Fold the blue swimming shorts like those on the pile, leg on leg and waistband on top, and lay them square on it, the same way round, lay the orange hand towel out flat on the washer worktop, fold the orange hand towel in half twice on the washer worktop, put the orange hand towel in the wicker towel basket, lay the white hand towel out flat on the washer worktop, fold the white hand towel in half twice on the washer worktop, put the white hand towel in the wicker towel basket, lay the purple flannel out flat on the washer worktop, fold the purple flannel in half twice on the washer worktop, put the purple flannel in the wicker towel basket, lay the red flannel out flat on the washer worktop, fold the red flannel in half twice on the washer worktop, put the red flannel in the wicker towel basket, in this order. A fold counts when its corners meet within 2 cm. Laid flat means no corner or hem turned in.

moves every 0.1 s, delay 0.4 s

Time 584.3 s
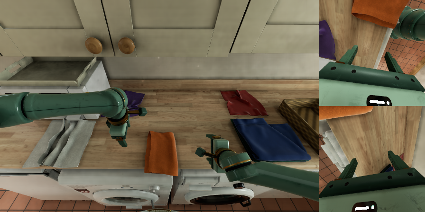C546 R549635318498573568499432573090e616581257 L459619324500600510502510400080e393552293 E500546

R482533481505500500500e480521491 L483498501503500500500
R481530482505500500500 L484498501503500500500
R481526484505500500500 L486499501503500500500
R480520485504500500500 L488499500503500500500
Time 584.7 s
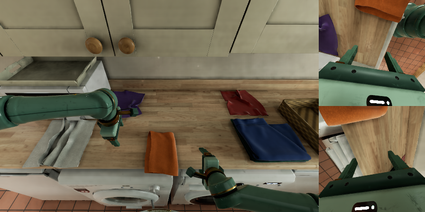C546 R542650310498568573498427568090e609592251 L452619324500599514502514401080e387551288 E500546

R478515488504500500500 L490499500503500500500
R475512490 L491499500
R471510491501500500500 L492500500501500500500
R467508494e471514500 L493500500502500500500
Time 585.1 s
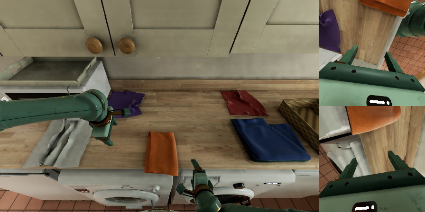C546 R534661303499562578499422562090e600600247 L446618325500598519502519402080e382551283 E500546

R464507495501500500500e468513502 L494500500
R460506498 L494499500501500500500
R458505499501499500500 L495499500501500500500
R461502500 L496500500502500500500
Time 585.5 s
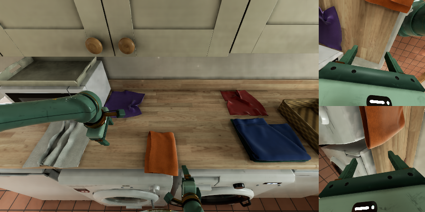C546 R522666299499560580499420560090e588607245 L442618325500598521502521402080e379551280 E500546

R467501501
R475500501
R482500501500500501500 L500500499
R491499501
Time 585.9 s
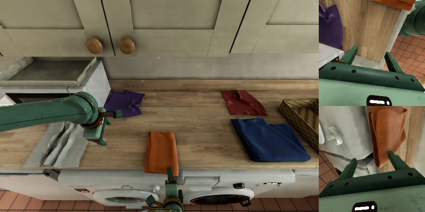C546 R505669299498559581498419559090e572612245 L440618325500597524502524403080e377551278 E500546

hold
R500499500500500500500 L500499500
hold
hold
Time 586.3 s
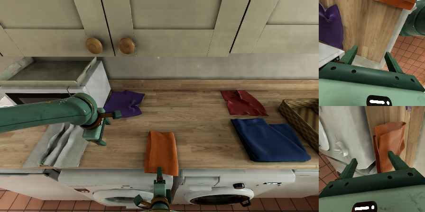C546 R497669299498559581499419559090e565613245 L440618325500597524502524403080e377551278 E500546

hold
R500500503
R499500506
R498499510e497499509
R498498511e497498511
R498498512
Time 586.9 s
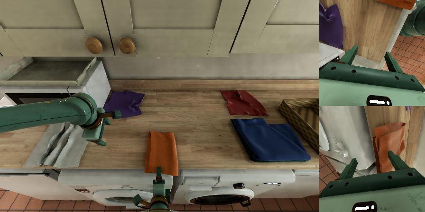C546 R497669299498559581499419559090e565613246 L439618325500597524502524403080e377551278 E500546

R498498512
R498497513501500500500
R498497513
R498497513
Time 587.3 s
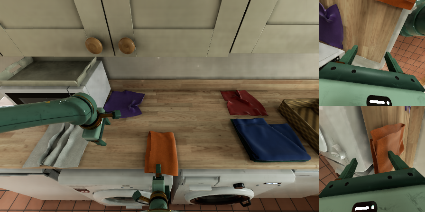C546 R496668304498559581499419559090e563612249 L439618325500597524502524403080e377551278 E500546

R499496514500500500495
R499495512
R500494507500500500468
R500492500
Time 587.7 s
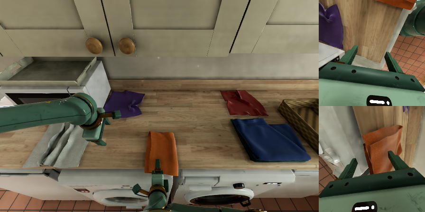C546 R495668309498558581499418558090e562611252 L439618325500597524502524403080e377551278 E500546

R501490494500500500468
R500492491
R500494492500500500490
R500498494500500500490
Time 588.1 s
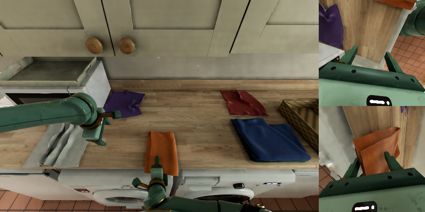C546 R495665313498558582499418558053e562611254 L440618325500597524502524403080e377551278 E500546

R500500496
R500501497500500500497
hold
R500500499500500500493
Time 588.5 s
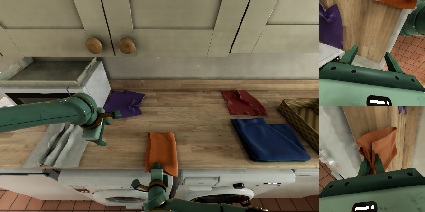C546 R495662310498558581499419558015e563611252 L439618325500597524502524403080e377551278 E500546

R500500500500500500493
R500500500500500500495
R500500500500500500495
R500500499500500500495
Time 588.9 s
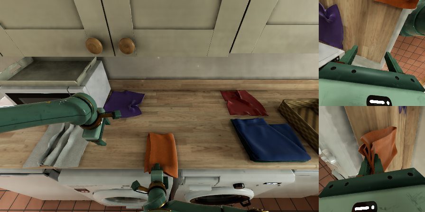C546 R495663310498558581499419558011e563611251 L439618325500597524502524403080e377551278 E500546

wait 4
R500500500e501497511
Re501493524
R500500501e500489532
R500500501500500500500e498487534
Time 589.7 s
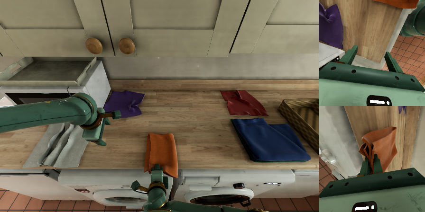C546 R495663310498558581499419558010e563612251 L439618325500597524502524403080e377551278 E500546

Re495485534
R500500501e492484533
R500498503e491484530
R500490506e497487522
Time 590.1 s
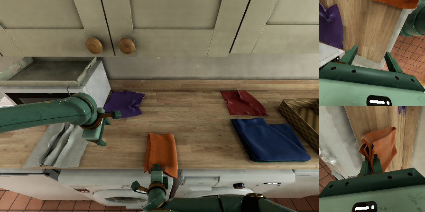C546 R495663309498558581499418558010e563609260 L439618325500597524502524403080e377551278 E500546

R501481510498500500500
R501473514498500500500
R502468517498500500500
R502465517498501500500
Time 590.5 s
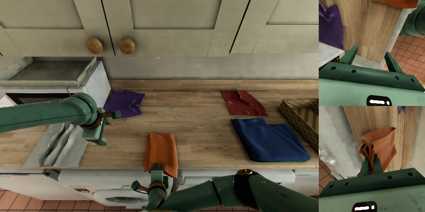C546 R495661310498558581499419558010e561601275 L440618325500597524502524403080e377551278 E500546

R502465517498501500500e508488514
R502465517497500499500
R503465517497500499500
R503464516497500500500
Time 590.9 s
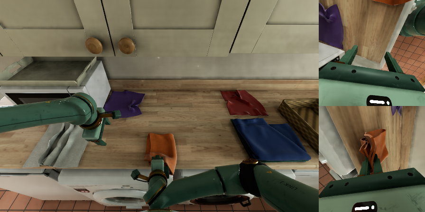C546 R495650316498561579499421561010e564598279 L439618325500597524502524403080e377551278 E500546

R504464516497500500500e506487512
R504465516497500500500e504486512
R504465516497501500500e503487511
R504466515496501500500
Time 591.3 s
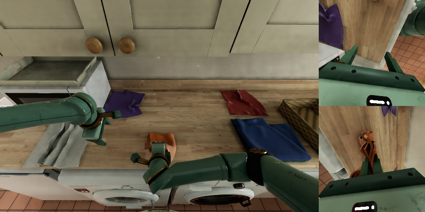C546 R496633324498565576498424565010e568592285 L439618325500597524502524403080e377551278 E500546

R505467515496500500500
R509467514495500500500
R514466512495500500500
R519466510495500500500e512484509
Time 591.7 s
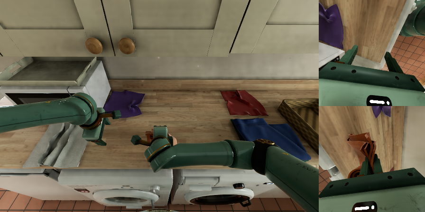C546 R498618330498569573499427569010e570586290 L439618325500597524502524403080e377551278 E500546

R522466508495500500500e515482509
R526468508495500500500
R529471507495501499500
R530476507494501499500
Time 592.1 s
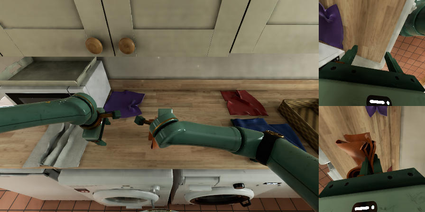C546 R504603336498573568498432573010e574580294 L440618325500597524502524403080e377551278 E500546

R531480507494500500500
R532485507496500500500
R533488507497501500500
R535490506497501500500
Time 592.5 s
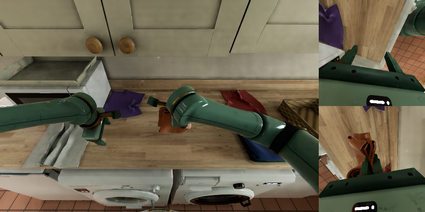C546 R515591339499578563498437578010e583573296 L439618325500597524502524403080e377551278 E500546

R537491506497500500500
R535494505
R530496504498500500500
R523498502
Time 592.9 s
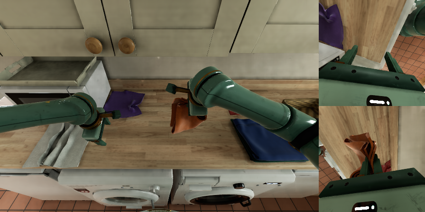C546 R529585342499581559498441581010e595567293 L439618325500597524502524403080e377551278 E500546

R516500501
R508500500499501500500
hold
R500499500499500500500
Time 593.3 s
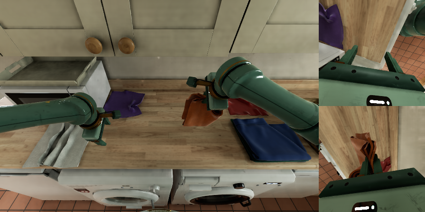C546 R541583344499582557498443582010e603566289 L439618325500597524502524403080e377551278 E500546

hold
hold
hold
hold
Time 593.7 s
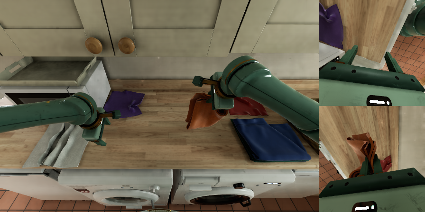C546 R544583344499582557498443582010e606565286 L439618325500597524502524403080e377551278 E500546

B500498500
B500495500
B500491500
B500487500
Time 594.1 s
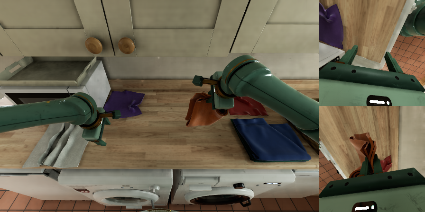C546 R544583344499583556498443582010e606565286 L439618325500597524502524403080e377551278 E500546

B500482500
B500478500
B500474500
B500470500
